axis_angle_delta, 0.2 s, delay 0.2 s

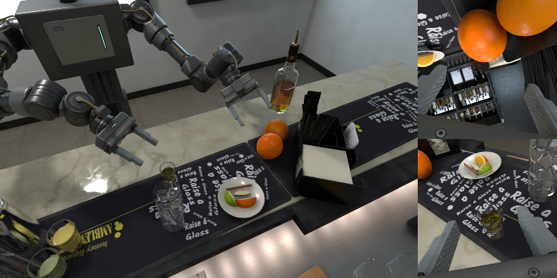R 732 101 122, 61 63 -47, 72 -69 0, 70. L 722 457 130, 88 16 -45, 8 87 48, 94. Camera 1204 88 614, -64 28 -71, 40 92 -1

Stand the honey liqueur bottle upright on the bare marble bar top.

right position: 0.0 0.0 0.0
left position: -2.0 -0.3 3.8; rotation: -0.32 0.74 -0.59 0.4
